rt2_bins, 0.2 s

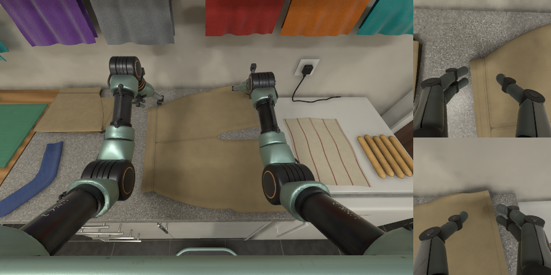R 777 -172 226, 72 0 -69, 1 -100 1, 50, tips 0 -34 145, 12 33 146, -12 33 146. L 688 232 228, 36 -1 -93, -2 -100 0, 50, tips 0 34 145, 12 -32 147, -12 -32 147. Base. Head 0 54. Camera 127 0 769, 58 0 -81, 0 -100 0

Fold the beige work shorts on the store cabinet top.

0 143 128 124 122 129 132 154 128 128 128 128 128 128 128 128 128 135 129 124 131 134 119 153 128 128 128 128 128 128 128 128 128 128 128 128 128 128
